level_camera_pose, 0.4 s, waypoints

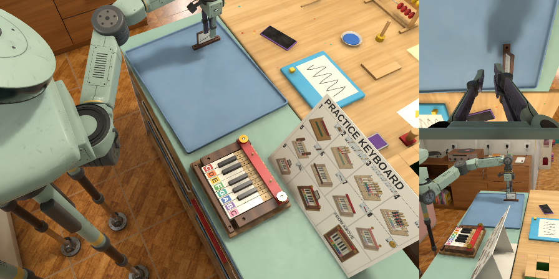R 2 889 1001, 1 100 -1, -45 1 89, 20. Base. Camera 1012, 0 86 51, 100 0 0
R501722500501600499455501589020 B500500500

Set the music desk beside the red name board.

R497724513500600500450500587020
